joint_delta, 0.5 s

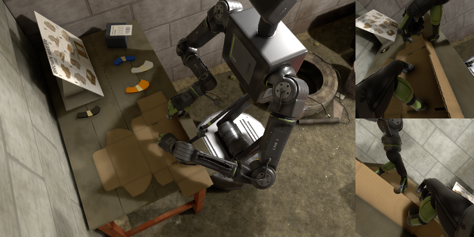R joints 26 25 -74 130 -32 -84 66, 393 -4 867, 54 10 -84, 82 15 55, 28, tips 17 17 106, 16 77 107, 6 44 75, -10 40 66, -22 39 60. L joints 38 35 -44 98 75 -71 -33, 444 97 815, -6 -6 -100, -27 96 -4, 96, tips 14 12 122, 21 -105 125, 2 -105 125, -12 -107 121, -28 -103 103. Torso joints 396. Base. Camera 613 589 1995, -18 -45 -87, -91 41 -2

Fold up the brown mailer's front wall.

R558581524535717563453499t499500499i500500500m500500499r500500501l501500500 L495497490484498494490491t497495501i500499499m504513503r500500500l500499499 B500500500
